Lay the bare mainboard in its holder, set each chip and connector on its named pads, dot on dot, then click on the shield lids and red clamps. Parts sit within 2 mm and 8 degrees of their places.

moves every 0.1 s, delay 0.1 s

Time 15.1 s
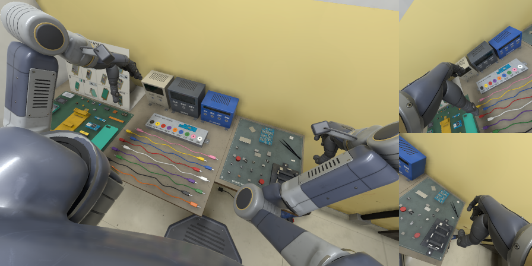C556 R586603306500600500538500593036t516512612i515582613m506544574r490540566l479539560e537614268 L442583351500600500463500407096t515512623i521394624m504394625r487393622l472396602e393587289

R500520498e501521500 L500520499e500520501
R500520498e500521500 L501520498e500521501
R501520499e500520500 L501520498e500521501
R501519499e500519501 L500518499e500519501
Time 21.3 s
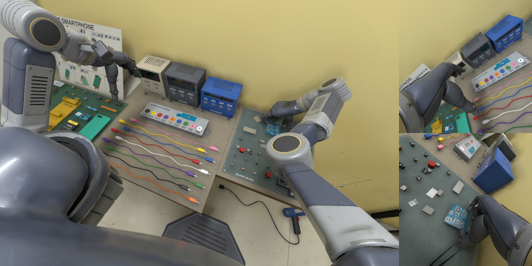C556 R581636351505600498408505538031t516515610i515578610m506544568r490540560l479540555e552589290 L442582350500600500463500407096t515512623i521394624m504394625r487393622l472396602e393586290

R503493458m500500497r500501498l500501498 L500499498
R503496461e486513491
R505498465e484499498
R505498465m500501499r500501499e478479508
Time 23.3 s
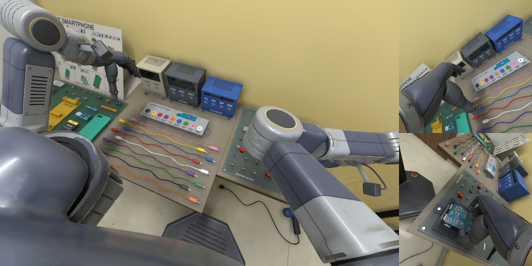C556 R585634299499599490407502537032t516515610i515578610m506545564r490542557l478541552e542564296 L442582351500600500463500407096t515512623i521394624m504394625r487393622l472396602e393586290

R501504500e510492502
R499502499e504494501
R499502498e502494501
hold
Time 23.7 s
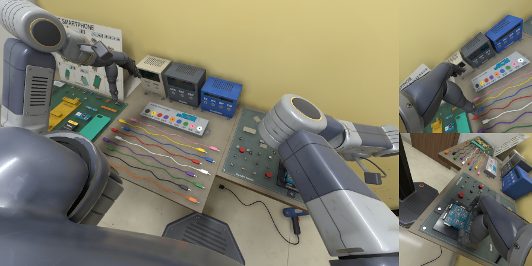C556 R585635299494598483407500536032t515514610i515579610m506545564r490542557l478541552e545561297 L442582350500600500463500407096t515512623i521394624m504394625r487393622l472396602e393586290

hold
hold
hold
Rm500500501
Rt500502501i500498501m500499503r500500502l500500501
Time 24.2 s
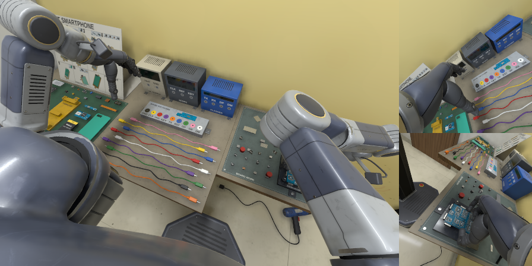C556 R585635299494598483407501536032t515515609i515579610m506545564r490542557l478541552e545560297 L442581350500600500463500407096t515512623i521394624m504394625r487393622l472396602e393585290

Rt500499503i500502503m500499507r500498503l501498503e502496500
Rt500497503i500504504m500499508r500500505l500499504
Rt499496503i499505504m500500506r500499504
R501502499t499495503i500503502m500500504l500500502
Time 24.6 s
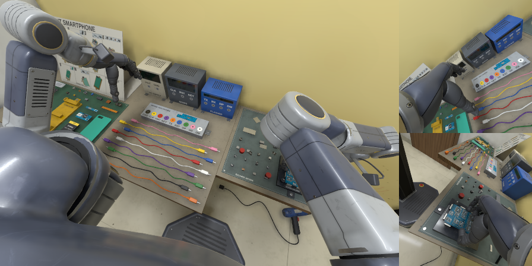C556 R585636299494598483407501536033t515515611i515582615m506543572r490541562l478540556e545561297 L442583351500600500463500407096t515512623i521394624m504394625r487393622l472396602e393587289

Rt499495503r500500502l500500502
R501502499t498493503r500500502e505495501
R502502498t498492504r500500502l501500502e505492501
R502501498t499492504r500500502e505493501
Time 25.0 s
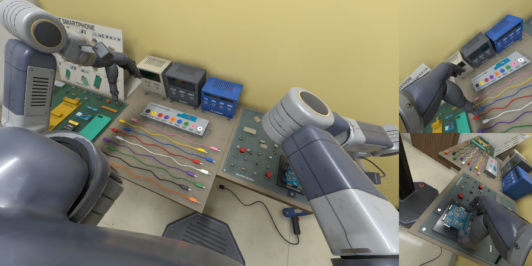C556 R585635300495598483407501536037t515512614i515584615m506543574r490540565l478539558e546557297 L442582351500600500463500407096t515512623i521394624m504394625r487393622l472396602e393586290

R501498498t500495502e505493501
R500494499t501502499l500500501e504488500
R500492499t501503498e504488500
R500492499e502493500
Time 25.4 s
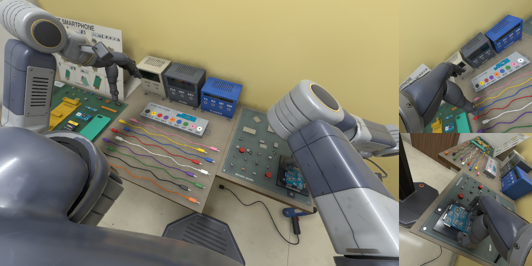C556 R585633299494598483407501536039t515509615i515584615m506543574r490541566l479539559e547553297 L442582350500600500463500407096t515512623i521394624m504394625r487393622l472396602e393586290

R500493499t500501499e501496500
hold
hold
hold
R497499502501500500500t501508492i501492492
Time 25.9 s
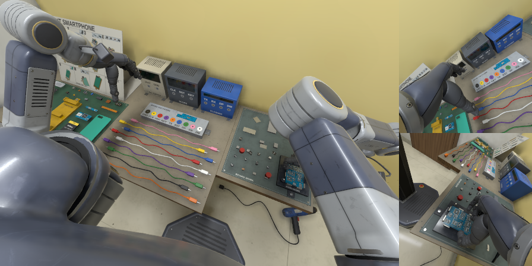C556 R585633299494598483407501536038t515510614i515584615m506543574r490541566l479539560e547553297 L442583350500600500463500407096t515512623i521394624m504394625r487393622l472396602e393587289

R492499507t502512492i502488492
R484500514502501500500t501511494i501489494
R477500520503501499500t501509498i501491499
R469500527504501499500t501509500i500495500e475491495
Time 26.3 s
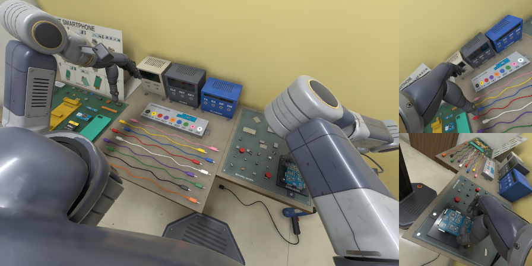C556 R580633304494599485407500537021t516522606i517571608m506543574r490541566l479539560e540551296 L442583350500600500463500407096t515512623i521394624m504394625r487393622l472396602e393587289

R462500533505502499500i501495500e472489493
R459499536506502499500t501505500i501495500e473490492
R459500536505502499500t500497499i501497499e473494491
R460500536505502499500t500505496i502489495m500500498r500500498l500500498e476496491
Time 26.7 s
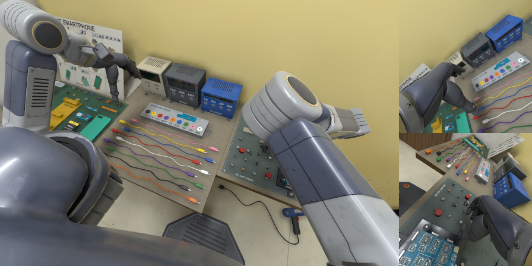C556 R563633320496600492408499539009t518530607i518565608m506543574r490541566l479539560e528547293 L442583350500600500463500407096t515512623i521394624m504394625r487393622l472396602e393587289

R461500534505502500500t500501500i500499500m500501500r500499500l501500500e479496491
R466500529505502500500t500502501m500500501r500500501e483497492
R473501523504502499500t501504500i500497500m501500500r499500500l501500500e487500494
R482503515503501500500t500500501i499501501m500500501r500500501l500500501
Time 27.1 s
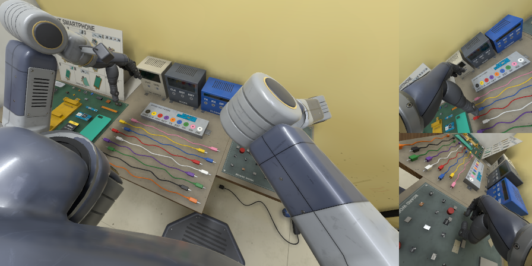C556 R547633334497600499409497542007t517531606i518562607m506544574r490540566l479539559e520546289 L442583350500600500463500407096t515512623i521394624m504394625r487393622l472396602e393587289

R490505508502501500500
R496504503
hold
R501501499
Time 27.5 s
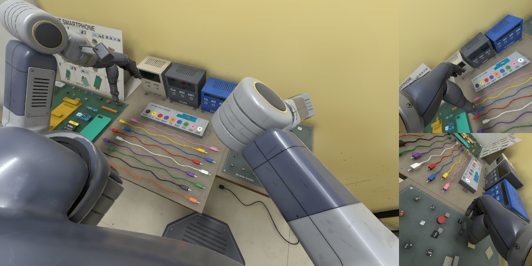C556 R543635338497600501410497543007t518532607i518562608m506544575r490540567l479539560e519547289 L442583350500600500463500407096t515512623i521394624m504394625r487393622l472396602e393587289

hold
hold
hold
hold
R501506498
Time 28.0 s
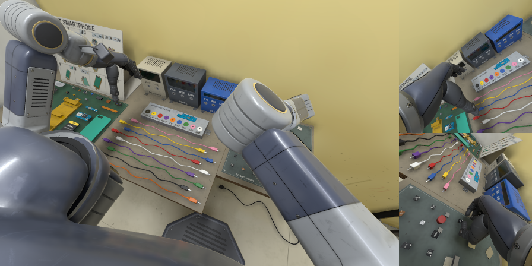C556 R543635338497600501410497543007t518531607i518563608m506544575r490540567l479539560e519547289 L442583350500600500463500407096t515512623i521394624m504394625r487393622l472396602e393587289

R501512498
R501512499
R500509499
R500506499
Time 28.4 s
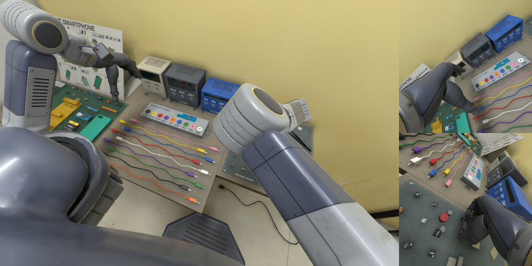C556 R543640338497600501410497543007t518531607i518563608m506544575r490540567l479539560e520551289 L442583350500600500463500407096t515512623i521394624m504394625r487393622l472396602e393587289

R500504499
hold
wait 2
Rt500505500i501495500
hold
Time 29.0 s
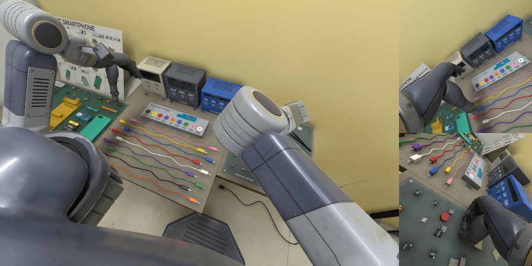C556 R543641338497600501410497543007t518532607i518562608m506544575r490540567l479539560e520552290 L442583350500600500463500407096t515512623i521394624m504394625r487393622l472396602e393587289

Ri501495500
Ri500495500
Rt500498499i500498499m500500499r500500499l500500499
Rt500500498i500498498m500500497r500500497l500500497
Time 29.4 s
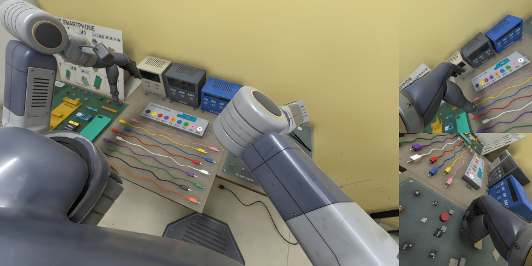C556 R543641338497600501410497543001t517535607i518557609m506544575r490540567l479539560e520552290 L442583350500600500463500407096t515512623i521394624m504394625r487393622l472396602e393587289

hold
R501497498t500503499i500498499m500500497r500500497l501500497
R503495496m500500497r500500497l501500498
R507495494m500500497l500500498e503495501
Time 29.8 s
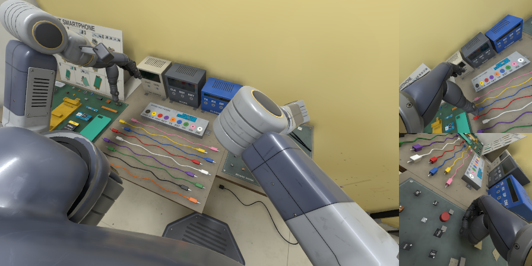C556 R543641338497600501410497543000t517535606i519556607m506544571r491540563l479539557e520551289 L442583350500600500463500407096t515512623i521394624m504394625r487393622l472396602e393587289

R513497489t501503499m500500497r500501497l500501498e505496502
R519499484i501498500m500500497e509498504
R519502484l500501499
R515505488i500497499r499501499l500501499
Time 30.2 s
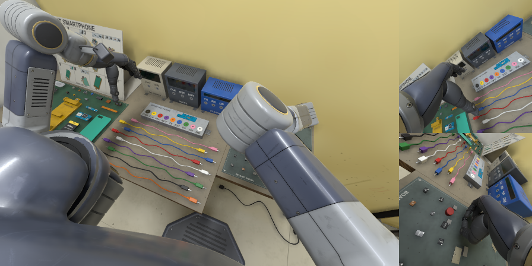C556 R549640333497600501410497543000t518535606i519556608m506544567r491541560l479540554e523550291 L442583350500600500463500407096t515512623i521394624m504394625r487393622l472396602e393587289

R510505492
R504503496
R501502498
hold
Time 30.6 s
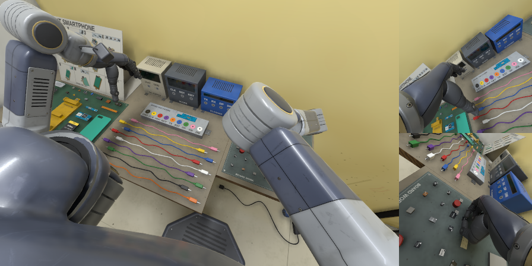C556 R552642330497600501410497543000t518535606i518556608m506544567r490541559l478541554e524552291 L442583350500600500463500407096t515512623i521394624m504394625r487393622l472396602e393587289

hold
hold
Rt500502499i500498499
Rt500501500i500499500
Rt500498500i500502500
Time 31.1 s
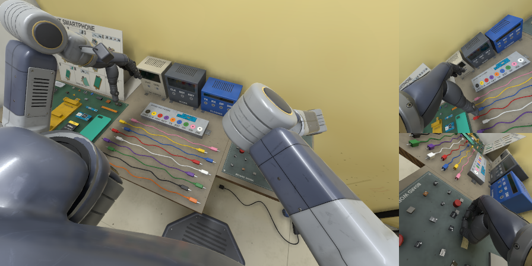C556 R553642330497600501410497543000t517535606i518556608m506544567r490541559l478541554e524552292 L442583350500600500463500407096t515512623i521394624m504394625r487393622l472396602e393587289

Rt500497501i499503500
Rt500495500i499505500
Ri499507500m500500502r500500502l500500502
Rm500501504r500498503
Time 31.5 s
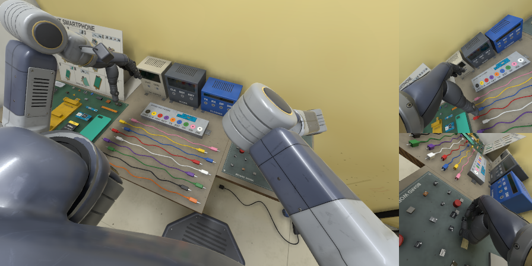C556 R552642330497600501410497543007t517531606i518562608m506544567r490541560l478541554e524552292 L442583350500600500463500407096t515512623i521394624m504394625r487393622l472396602e393587289

Ri500503500m500500506r500498504l501498503
Rl501498503
Rm500499503r500500502l501499503
Rm500500502r500500502l500500502
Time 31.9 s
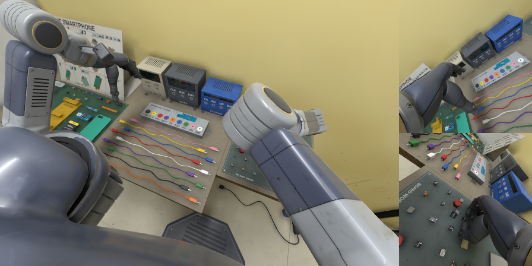C556 R552642330497600501410497543009t517530606i518565608m506543573r490539564l479539558e524552292 L442583350500600500463500407096t515512623i521394624m504394625r487393622l472396602e393587289

Rl500500502
Rr500501501
Rr500501501
R500501498500499500500
R500502498500498500500
R501502499
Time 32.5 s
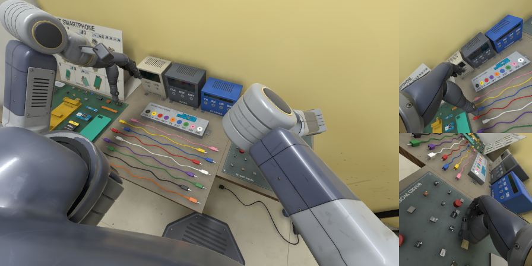C556 R552643330497600501409497542010t517530606i518565608m506544574r490540566l479539560e524552292 L442583350500600500463500407096t515512623i521394624m504394625r487393622l472396602e393587289

hold
hold
Rt500505500i500495500
hold
Ri500495500
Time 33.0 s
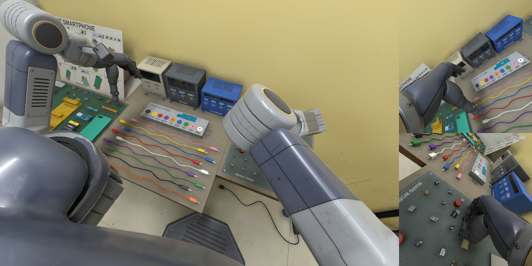C556 R553643330497600501409497541005t518533606i518561608m506544574r490540566l479539560e525552292 L442583351500600500463500407096t515512623i521394624m504394625r487393622l472396602e393587289

Ri501495500
Ri501495500
Rt500501500i501495500
Rt500498500i500499500
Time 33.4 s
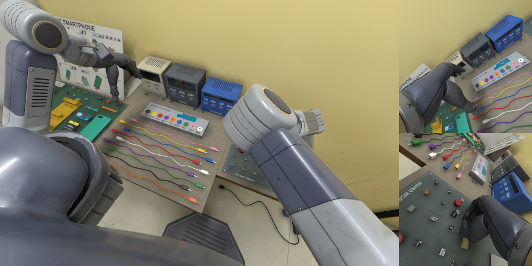C556 R553643331497600501409497541001t518534606i519557608m506544574r490540566l479539560e525552292 L442583350500600500463500407096t515512623i521394624m504394625r487393622l472396602e393587289

Rt500501499i500498499m500500498r500500498l500500498
R501499498t500502498i500498498m500500497r500500497l501500497
R501496498t500504499i500497499m500500497
R503490497m500500497r500500497l501500497
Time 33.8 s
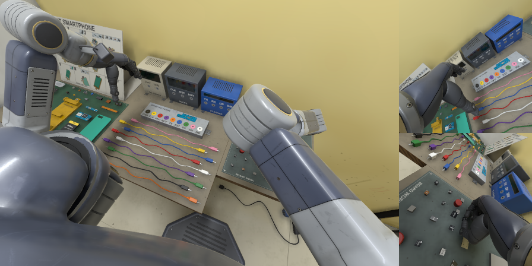C556 R553642330497600501409497541001t518534606i519557608m506544572r490540563l479539557e524552292 L442583350500600500463500407096t515512623i521394624m504394625r487393622l472396602e393587289

R507483494i501496499m500500497r500500497
R515482488t501504498m500500497l500500498e505489501
R524486482i501495498m500500497r500500497l500500498e512492504
R533492476500501500500e520498507
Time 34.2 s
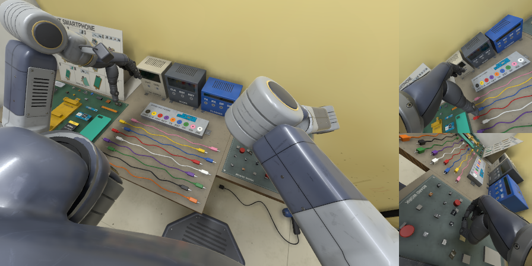C556 R559635326497600501409497541001t518534606i519556608m506544568r490540560l479539555e527548292 L442583350500600500463500407096t515512623i521394624m504394625r487393622l472396602e393587289

R540497471t500505498m500500497r500501498l500501498e526504509
R544499468e529506509
R544499467e532507508
R541500469500501500500r500501499l500501499
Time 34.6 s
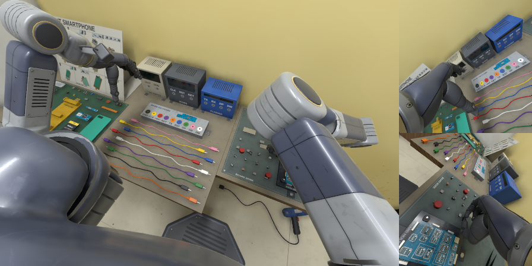C556 R577634312497600501409497542001t518534606i519556608m507544565r490541558l479540553e539549296 L442582350500600500463500407096t515512623i521394624m504394625r487393622l472396602e393586289

R536500473
R527501479
R517502487
R509502493
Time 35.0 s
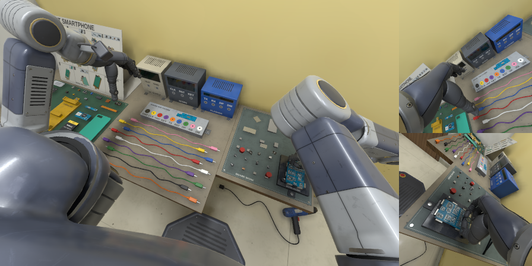C556 R589634304497600502410497543001t518534606i519556609m507544565r490541558l478541552e549553297 L442582350500600500463500407096t515512623i521394624m504394625r487393622l472396602e393586290

R504501497
hold
hold
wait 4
R500501499500502500500
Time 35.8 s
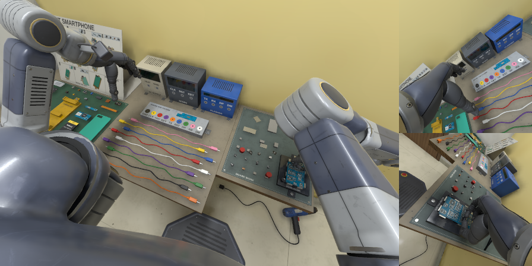C556 R590634303497600501410497543001t518534606i519556609m507544565r490541558l478541552e550554297 L442582350500600500463500407096t515512623i521394624m504394625r487393622l472396602e393586290

R500503499500504500500e503497500
Re503498500
R501501499
hold
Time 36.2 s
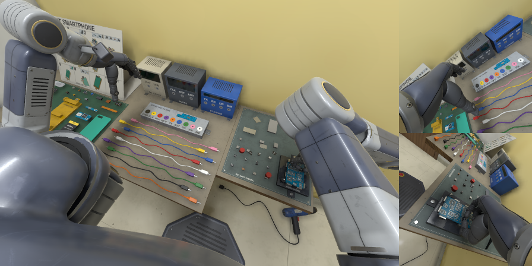C556 R590636303497600501411497546001t518534606i519556609m507544565r490541558l478541552e550554298 L442582350500600500463500407096t515512623i521394624m504394625r487393622l472396602e393587289

hold
hold
hold
R501499499
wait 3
Re498508501
Re492520500
